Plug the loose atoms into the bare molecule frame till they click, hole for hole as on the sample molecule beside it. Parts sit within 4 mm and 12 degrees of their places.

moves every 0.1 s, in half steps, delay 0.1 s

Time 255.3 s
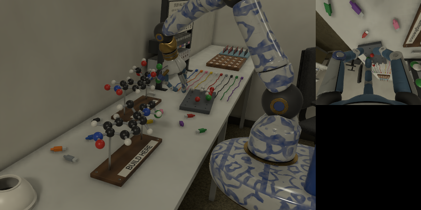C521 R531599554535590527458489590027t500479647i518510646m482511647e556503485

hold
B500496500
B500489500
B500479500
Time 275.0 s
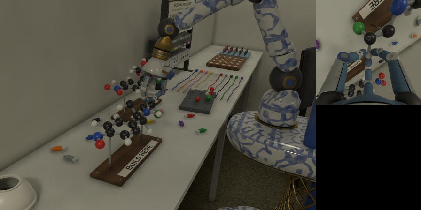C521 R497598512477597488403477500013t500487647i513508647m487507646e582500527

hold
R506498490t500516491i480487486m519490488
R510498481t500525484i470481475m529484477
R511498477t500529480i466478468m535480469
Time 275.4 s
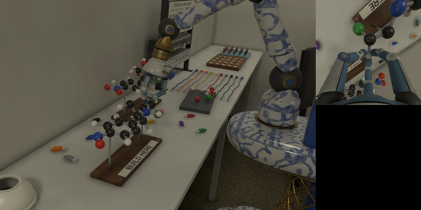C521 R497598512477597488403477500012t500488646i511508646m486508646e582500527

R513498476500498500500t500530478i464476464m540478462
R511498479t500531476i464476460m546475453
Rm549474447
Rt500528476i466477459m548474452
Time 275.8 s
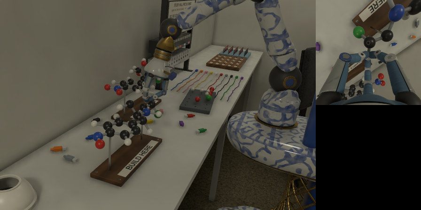C521 R498598510477597489403476500007t500494642i505506643m481509647e583499526

hold
R507502486t500528477
R504502491
R501502496
R498502500
R497502505
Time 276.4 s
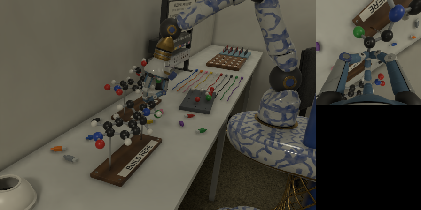C521 R498598510477597489403477499007t500495642i505506643m481509647e583499526

R497502505
hold
hold
R500500500t500515490i479487483m529484482
R502500500500500500500t500501500i499500500m501500500
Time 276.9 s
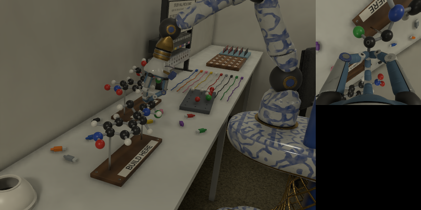C521 R498597510477597488403477499007t500495642i505505643m481509647e583499527

Rt500499500i501500500m499500500
Rt500499500i501501500m499500500
R500502500t500498499i501500499m499500499
Rt500498499i502500499m499500499
Rt500491502i508503501m498501499
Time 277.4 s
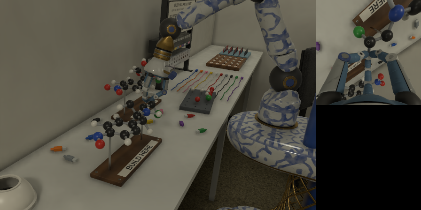C521 R498597510477597488403477499012t500492643i507507644m478511648e583499527

Rt500487504i511504502m499502499
Rt500490503i511504502m501501499
R500490502t500495502i505502502m503500500
R505480503m504499500
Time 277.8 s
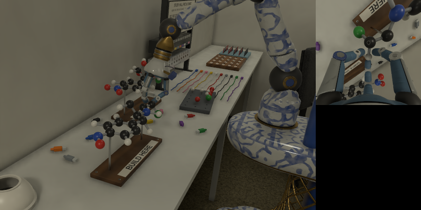C521 R498598510477597488403477499027t500481645i517510645m478512647e583499527

R508470506502502500500t500499501
R511464512504504499500
R519460528507508496500
R531458550511514493500
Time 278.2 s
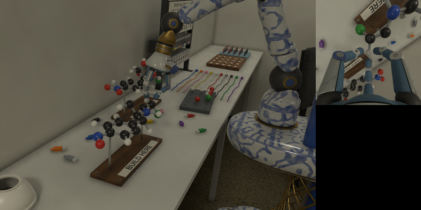C521 R500592512477597490403477500028t500479647i519511647m481511647e587498526

R540464571513518493500
R546472588515520494500
R548484595517522494500
R546492598519524491500
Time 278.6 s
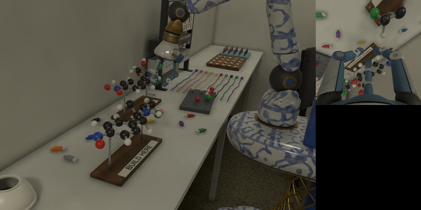C521 R508584527481598501403481511027t500479647i519511647m481511647e596494527

R544502598517524492500
R547508600517524494500
R547514600517524494500
R544518598517524494500
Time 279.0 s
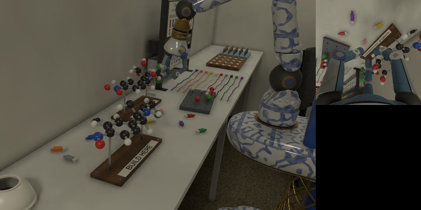C521 R518584549487598516405483526027t500479647i519511647m481511647e601493528

R544522598519524493500
R544526596519524493500
R542530597518524496500
R542534597518524496500
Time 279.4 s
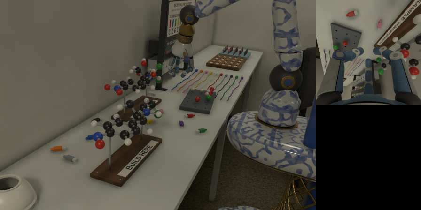C521 R529588570495595530410483541027t500479647i519511647m481511647e601493530

R543538594518526496500
R541542593519526495500
R539546593519524495500
R538548592519524495500
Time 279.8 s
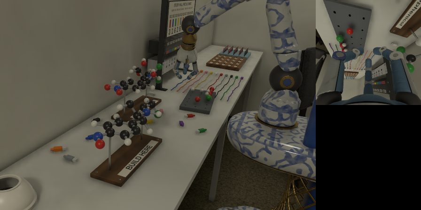C521 R538596592505591541419480555027t500479647i519511647m481511647e595495534

R537550586518524496500
R534552580518522498500
R529548569516518498500
R524544556514514497500
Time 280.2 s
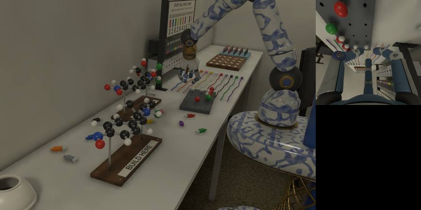C521 R547607611516585551429474566027t500479647i519511647m481511647e583501540

R518538541510510498500
R511532528508506498500
R506520517
R501508506502502500500
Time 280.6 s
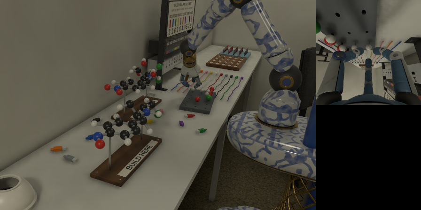C521 R551615621523580555435471570027t500479647i519511647m481511647e574507543

hold
hold
R501506504
R502514510
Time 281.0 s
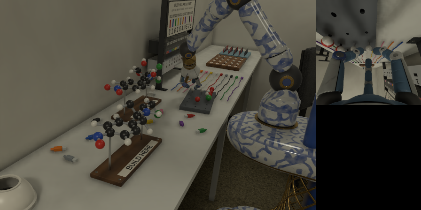C521 R551616621523580556435470570027t500479647i519511647m481511647e572508543

R505520513
R505520513
R505518511
R504514509
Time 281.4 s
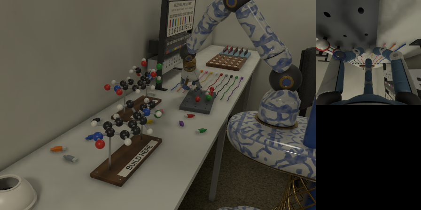C521 R552620624523580556435470570027t500479647i519511647m481511647e570510545

R503508505
R501504504
R500502502
hold
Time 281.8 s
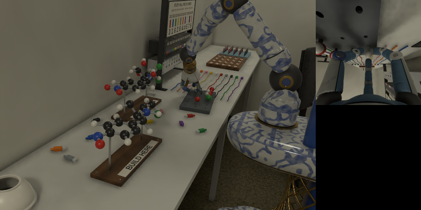C521 R553622625523580556435470570027t500479647i519511647m481511647e569512546

hold
Rt500503500i498498500m503498500
Rt500505500i496497500m505497500
Rt500505500i496497500
Rt500505500i495497500m505497500
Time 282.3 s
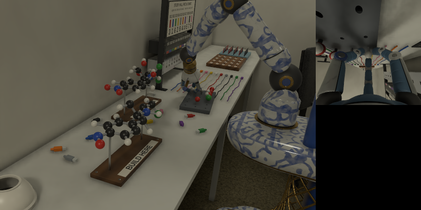C521 R553622625523580556435470570021t500482647i516509647m484509647e568512546

Rt500505500i495498500m505497500
Rt500503500i495497500m501499500
Rt500503498i495497497m505497497
Rt500508495i490494493m512493492
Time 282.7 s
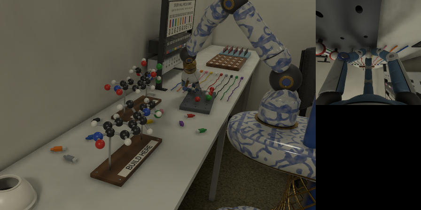C521 R553622625523580556435470570015t500485647i513508648m486508648e569512546

Rt500511494i486492491m516491490
Rt500509495i489494493m512493493
Rt500509496
Ri489493494
hold
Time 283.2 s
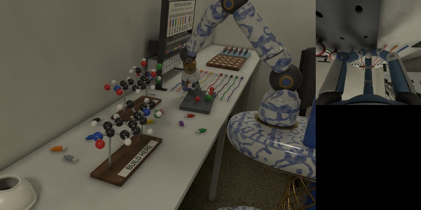C521 R553622626523580556435470570013t500486646i513507646m488507646e568512546

Ri488493493m512493493
Rt500510495m513493493
R500498500i487492493
R500488500
R500478498i487492492m514492492
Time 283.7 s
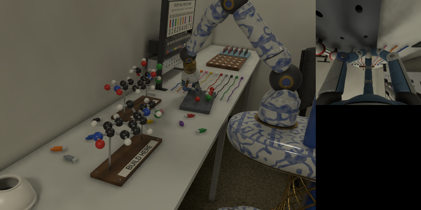C521 R553622626523580556435470570013t500486646i513507646m488507646e569512546

R499466496496498501500t500511495i486492492
R496456491490496500500
R488446476484494500500
R478438460476492502500t500511494i486491491m515492491
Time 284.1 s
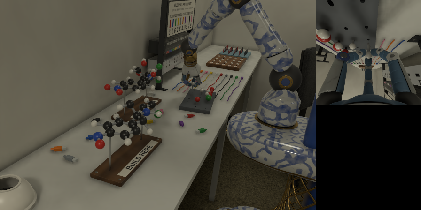C521 R552614624522583552434473570013t500486646i513507646m488507646e575507546

R468434442471488501500t500512494i485491491m516491491
R458438430467486502500
R453444423466484502500
R450450420466482502500
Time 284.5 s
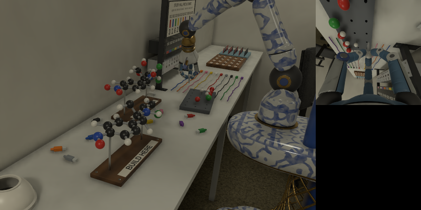C521 R544600610516592535427487567013t500486646i513507646m488507646e586500545

R447456416466482504500
R443462415468480504500
R442468413468480504500
R442472413466480504500
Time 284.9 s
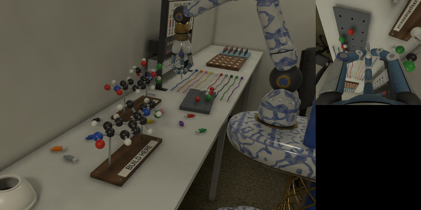C521 R532591591510598514418500557012t500486646i513507646m488507646e589498543

R442476413466478504500
R442480413468478506500
R440484414468478506500
R441488416466478506500
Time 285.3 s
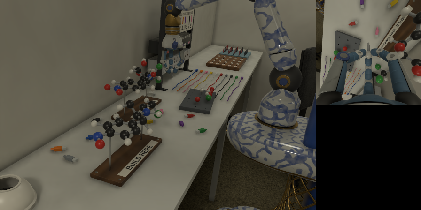C521 R519585571506600492410509542012t500486646i513507646m488507646e586500544

R441494416467478508500
R440496414469478507500
R440498414469478507500
R440502414467480508500
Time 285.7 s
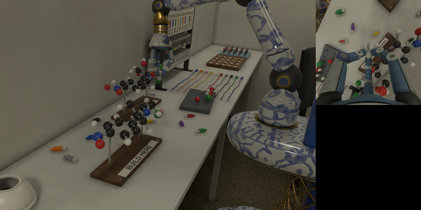C521 R506583552505595470403512523012t500486646i513507646m488507646e579504546

R442504413467480508500
R442506413467480510500
R442510413467482510500
R444512415467482510500
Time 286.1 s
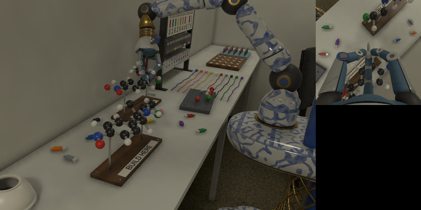C521 R493584532505586449401509505012t500486646i513507646m488507646e569512549

R446516412465484510500
R450518411465484508500
R454518412465486508500
R459520415467488510500
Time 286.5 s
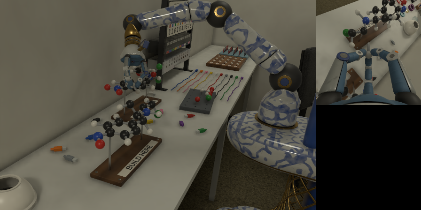C521 R482586513509571431401502490012t500486646i513507646m488507646e557525550

R471518423471490509500
R482516432475494506500
R493512446479496505500
R503508460484498504500
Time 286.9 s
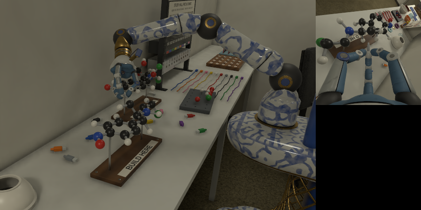C521 R476589496510556418402494483012t500486646i513507646m488507646e549536548

R506502480
R501500496
R500500500498500500500
hold
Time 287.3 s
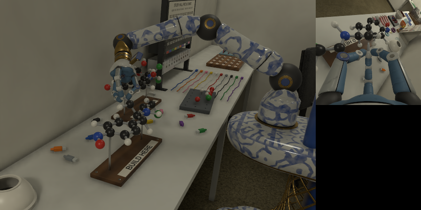C521 R477589492510552415402492483012t500486646i513507646m488507646e549537549

hold
R504500493505502503500
R507502486507504504500
R507500488505504503500
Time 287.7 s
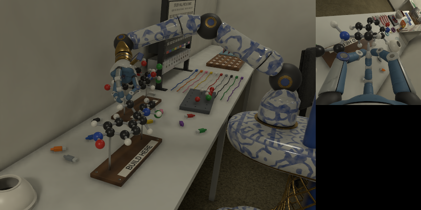C521 R477590491509554416402490484012t500486646i513507646m488507646e549536549

R503500495
R503500495
R504500493
R504500493
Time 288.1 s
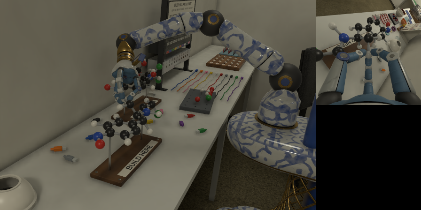C521 R478590489507555417402490485012t500486646i513507646m488507646e551533548

R502500493
hold
hold
hold
R506498492t500521487i474484480m527485480
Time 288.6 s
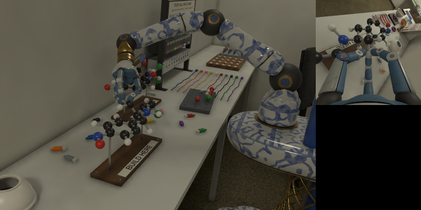C521 R479590488507555417402490485012t500486646i513507646m488507646e551532548

R510498483t500532476i462477462m538478462
R511498479t500535472i459475456m542476455
R511498477t500534473m542475454
Rt500533474
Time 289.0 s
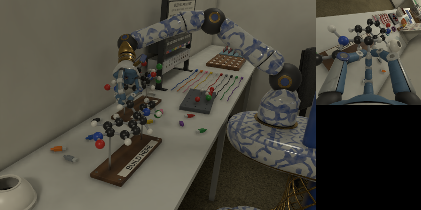C521 R479590488506555417402490486011t500488644i511508645m488508646e552531548

R510498481i460475457
hold
hold
R505498488
R502498493
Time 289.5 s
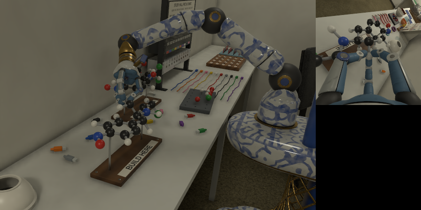C521 R479590488506555417402489486010t500489644i511509645m488509646e552531548

R500498500
R499498502
R499498502
hold
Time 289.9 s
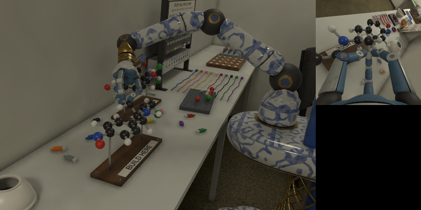C521 R479590488507555417402490485011t500488644i511508645m488508646e551532548

hold
R500500500t500519489i475485483m525485482
R501500498t500501500i499500500m501500500
Rt500499500i500501500m499500500
Rt500499499i501500499m499500499
Rt500499499i501500499m499500499
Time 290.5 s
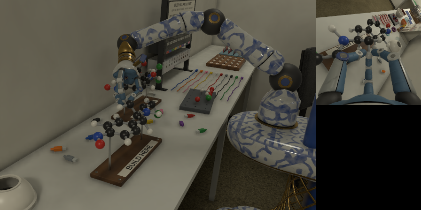C521 R479590488507555417402490485015t500486645i513509646m486509647e551532548

Rt500498499i501501499m499501499
Rt500497500i502501500m498501500
R499496506t500498500
R500490516m498501500
R500482527502500500500t500498501i502500501m498501501
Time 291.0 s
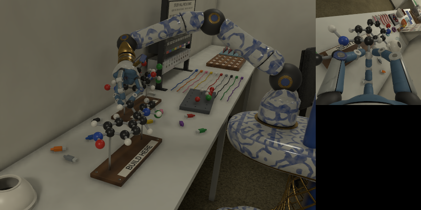C521 R479590488507555417402490485020t500483644i515510645m485510646e551532548

R502478533505502497500t500495502i504501501m496501501
R509476545513508493500t500492502i507503501m494503501
R521474561520514489500t500493501
R539474575527518483500m496502500
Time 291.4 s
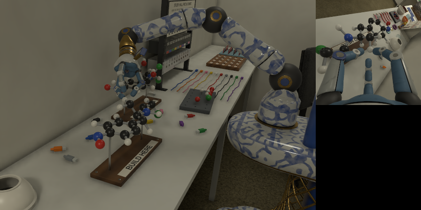C521 R480586496506559419401493487028t500478646i519511646m481511647e554529549

R551480584532524480500t500498500
R559486591532528478500
R567490591532528478500
R571496588534530477500
